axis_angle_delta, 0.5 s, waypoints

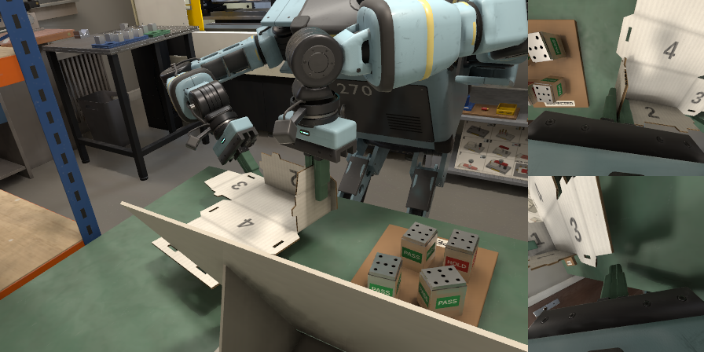R 493 -107 27, 21 69 -69, -11 -69 -72, 0. L 606 100 109, 0 0 -100, -23 -97 0, 2. Base. Camera 1111 377 445, -71 -53 -47, -56 82 -9

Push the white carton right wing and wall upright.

right position: 4.1 -3.6 -1.3; rotation: 0.01 0.92 -0.40 4.8; gripper: 0.1
left position: -0.1 0.3 0.1; rotation: 0.00 0.01 -1.00 1.6; gripper: 0.0
base: 0.0 0.0 0.0
